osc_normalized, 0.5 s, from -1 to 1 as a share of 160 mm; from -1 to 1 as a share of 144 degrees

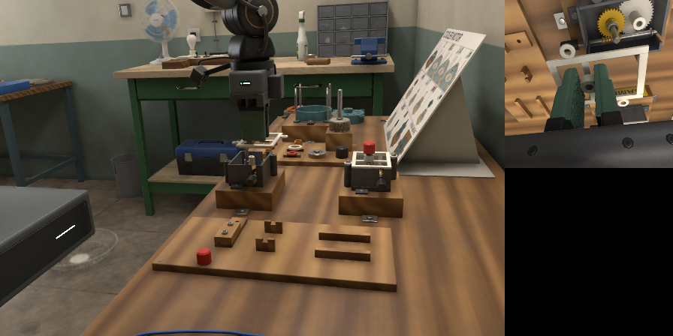R 435 309 133, 0 0 -100, -1 100 0, 14. Base. Camera 621 -396 308, -25 92 -31, 97 25 -5

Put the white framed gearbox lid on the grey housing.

[-0.143, 0.155, -0.047, -0.001, 0.000, 0.000, 0.99, 0.000, 0.000, 0.000]
